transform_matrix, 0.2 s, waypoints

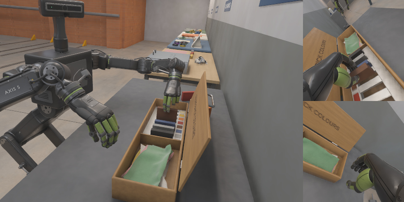R 484 -385 1009, 16 0 -99, 99 0 16, 37, tips 15 21 124, 21 73 126, 4 73 125, -13 73 121, -28 75 110. L 558 79 927, 2 -6 -100, -11 99 -6, 14, tips 15 -33 124, 23 -63 125, 6 -62 125, -10 -42 56, -22 -42 51. Base. Camera 759 -832 1357, -27 88 -39, 94 33 7
right matrix: 0.005 0.987 0.163 0.484 1.000 -0.005 -0.002 -0.385 -0.001 0.163 -0.987 1.009; gripper: 0.037; thumb: 0.015 0.021 0.124; index: 0.021 0.073 0.126; middle: 0.004 0.073 0.125; ring: -0.013 0.073 0.121; little: -0.028 0.075 0.110
left matrix: -0.993 -0.113 0.024 0.558 -0.114 0.992 -0.057 0.079 -0.018 -0.060 -0.998 0.927; gripper: 0.014; thumb: 0.015 -0.033 0.124; index: 0.023 -0.063 0.125; middle: 0.006 -0.062 0.125; ring: -0.010 -0.042 0.056; little: -0.022 -0.042 0.051
base: 0.000 0.000 0.000

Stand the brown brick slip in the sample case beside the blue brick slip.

right matrix: 0.005 0.986 0.164 0.484 1.000 -0.005 -0.002 -0.386 -0.001 0.164 -0.986 1.009; thumb: 0.015 0.021 0.125; ring: -0.012 0.073 0.121; little: -0.027 0.075 0.109
left matrix: -0.994 -0.104 0.023 0.558 -0.106 0.993 -0.057 0.077 -0.017 -0.059 -0.998 0.925; gripper: 0.000; thumb: 0.018 -0.057 0.114; index: 0.022 -0.051 0.121; middle: 0.006 -0.050 0.120; ring: -0.010 -0.043 0.056; little: -0.021 -0.041 0.051
